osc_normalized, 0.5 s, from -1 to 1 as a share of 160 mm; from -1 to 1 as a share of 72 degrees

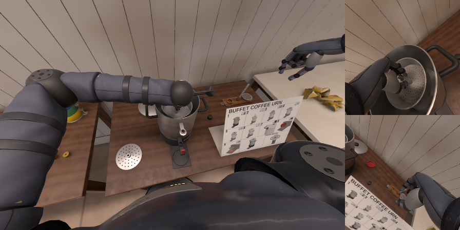R 360 -540 1157, 0 0 -100, 99 11 0, 14, tips 15 27 124, 15 67 126, 7 43 74, -10 40 66, -22 39 60. L 438 -132 1005, 2 -1 -100, -99 12 -2, 11, tips 15 -34 124, 24 -59 125, 6 -59 125, -10 -43 56, -22 -42 51. Base. Camera 119 -20 1429, 54 -15 -83, -27 -96 0

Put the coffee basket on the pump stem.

[0.000, 0.000, 0.000, 0.000, 0.000, 0.000, 0.72, 0.000, 0.000, 0.000, 0.000, 0.000, 0.000, 0.000, 0.000, 0.000, 0.000, 0.000, 0.000, 0.000, 0.000, 0.000, 0.000, 0.000, 0.000, 0.000, 0.000, 0.000, 0.38, -0.002, 0.100, 0.009, 0.002, -0.086, 0.007, -0.001, -0.091, 0.008, 0.001, 0.014, 0.026, -0.002, 0.013, 0.025, 0.000, 0.000, 0.000]
